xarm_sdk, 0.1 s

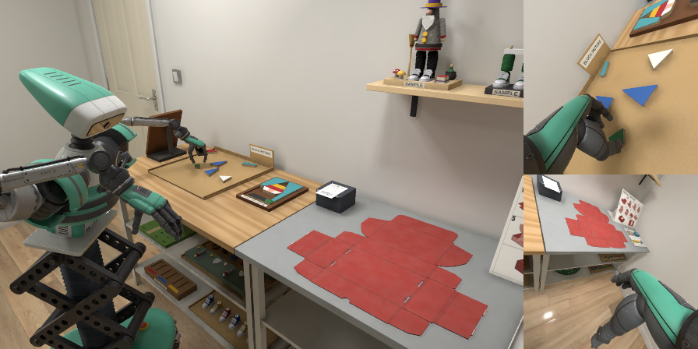R 403 -290 226, 0 0 -100, 100 0 0, 96, tips 15 -12 123, 21 106 124, 4 106 125, -13 107 122, -28 104 102. L 272 663 54, -1 1 -100, -96 -26 1, 24, tips 15 -20 124, 15 -74 126, 6 -44 74, -9 -40 66, -21 -39 59. Base. Camera 752 -1092 725, -8 92 -39, 100 8 -3
right.set_servo_cartesian([403.2, -289.8, 226.1, 180.0, 0.0, 90.0])
right.set_gripper_position(850)
right.move_thumb(14.9, -12.0, 123.1)
right.move_index(21.1, 105.6, 124.2)
right.move_middle(3.9, 106.3, 125.3)
right.move_ring(-12.6, 106.7, 121.6)
right.move_little(-28.2, 104.4, 102.2)
left.set_servo_cartesian([272.4, 663.1, 53.8, 179.3, 0.5, -74.7])
left.set_gripper_position(210)
left.move_thumb(14.9, -20.0, 124.2)
left.move_index(14.9, -73.6, 125.7)
left.move_middle(6.4, -43.8, 74.0)
left.move_ring(-9.4, -40.3, 66.1)
left.move_little(-21.3, -38.8, 59.2)
base.move(0.0, 0.0, 0.0)

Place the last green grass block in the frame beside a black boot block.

right.set_servo_cartesian([403.7, -289.7, 225.6, 180.0, 0.0, 90.0])
left.set_servo_cartesian([258.7, 674.3, 50.5, 179.3, 0.5, -73.2])
left.move_thumb(15.0, -19.8, 124.2)
left.move_index(14.8, -73.7, 125.7)
left.move_middle(6.3, -43.7, 73.4)
left.move_ring(-9.5, -39.5, 65.6)
left.move_little(-21.1, -38.6, 59.0)
base.move(-0.1, 0.1, 0.0)
